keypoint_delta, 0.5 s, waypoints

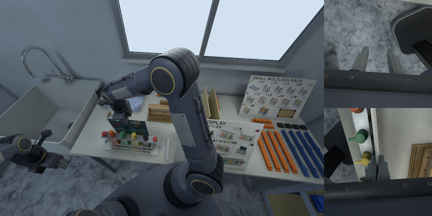R -188 577 353, 4 100 0, 11 0 99, 2. L -447 585 133, 0 100 0, 100 0 -9, 36. Base. Head -25 52. Camera 799, 0 79 61, 100 0 0

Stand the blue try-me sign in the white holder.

R499507499496500507495500498 L500500500 E501500
